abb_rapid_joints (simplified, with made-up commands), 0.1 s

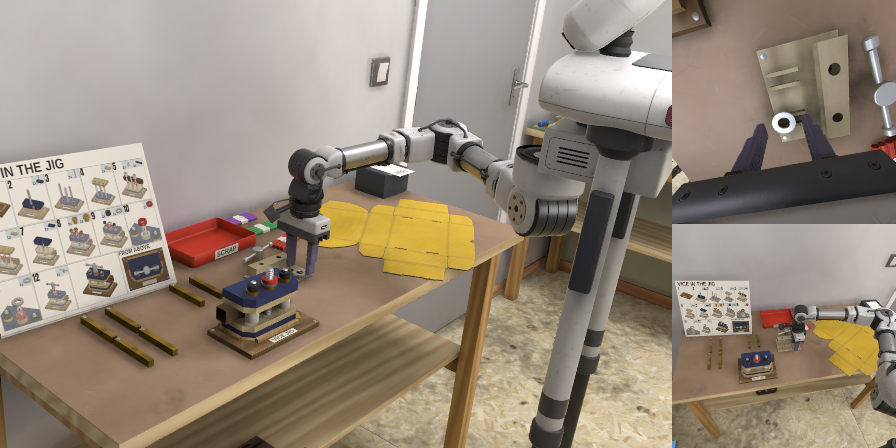R joints 43 94 -94 109 -87 85 -14, 705 97 853, 0 0 -100, 99 -17 0, 46. Torso joints 600. Base. Camera -56 1377 1547, 44 -82 -37, -86 -50 9
MoveAbsJ [42.7,94.3,-93.6,109.2,-87.1,85.0,-14.0], v10, fine, tool0;
g_MoveTo 45.7;
Set_torso [599.7];
Set_base [0.0,0.0,0.0];

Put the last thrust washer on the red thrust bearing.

MoveAbsJ [42.7,93.6,-94.7,109.2,-88.1,84.2,-13.9], v80, fine, tool0;
